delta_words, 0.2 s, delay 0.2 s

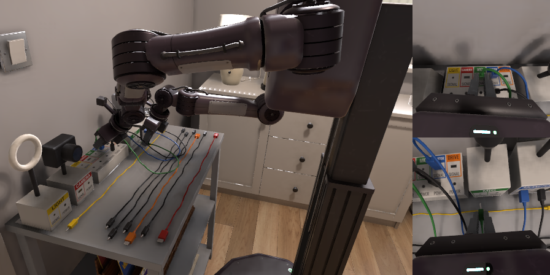R -203 516 961, -40 91 10, 24 0 97, 11. L -340 478 858, -65 71 25, 36 0 93, 11. Base. Camera 567, 2 45 89, 100 -5 0

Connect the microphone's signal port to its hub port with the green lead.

R left 7 down 1 away 2 tipaway 0 close 11 L left 9 down 4 away 2 tipaway 0 close 11 B500500500
